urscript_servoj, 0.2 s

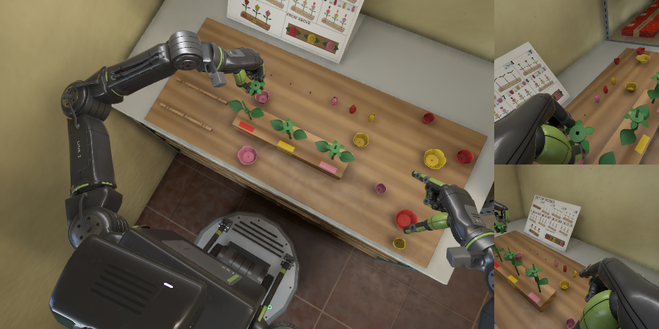R joints 83 88 -65 107 122 -62 9, 419 -318 277, -9 53 -84, 95 30 8, 72, tips 15 -12 123, 16 105 124, 6 44 74, -10 40 66, -22 39 60. L joints 82 48 -67 100 87 -66 31, 520 119 219, -15 -30 -94, -90 44 0, 3, tips 15 -32 125, 16 -55 127, 6 -44 69, -10 -41 61, -22 -40 55. Torso joints 380. Base. Camera 231 -142 1017, 12 22 -97, 49 -86 -14
servoj([1.4410, 1.5400, -1.1422, 1.8630, 2.1264, -1.0873, 0.1516]) # right
rq_move(64) # right
set_thumb([0.015, -0.012, 0.123]) # right
set_index([0.016, 0.105, 0.124]) # right
set_middle([0.006, 0.044, 0.074]) # right
set_ring([-0.010, 0.040, 0.066]) # right
set_little([-0.022, 0.039, 0.060]) # right
servoj([1.4295, 0.8322, -1.1775, 1.7401, 1.5197, -1.1486, 0.5381]) # left
rq_move(248) # left
set_thumb([0.015, -0.032, 0.125]) # left
set_index([0.016, -0.055, 0.127]) # left
set_middle([0.006, -0.044, 0.069]) # left
set_ring([-0.010, -0.041, 0.061]) # left
set_little([-0.022, -0.040, 0.055]) # left
set_torso([0.380])
set_base([0.000, 0.000, 0.0000])

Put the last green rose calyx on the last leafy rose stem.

servoj([1.4447, 1.5364, -1.1390, 1.8599, 2.1244, -1.0940, 0.1564]) # right
set_index([0.016, 0.106, 0.124]) # right
set_little([-0.021, 0.039, 0.059]) # right
servoj([1.4880, 0.9034, -1.1934, 1.8097, 1.5750, -1.1679, 0.5716]) # left
rq_move(255) # left
set_thumb([0.016, -0.037, 0.123]) # left
set_index([0.018, -0.047, 0.123]) # left
set_ring([-0.010, -0.041, 0.060]) # left
set_little([-0.021, -0.040, 0.055]) # left
set_torso([0.378])
set_base([0.000, 0.000, 0.0003])
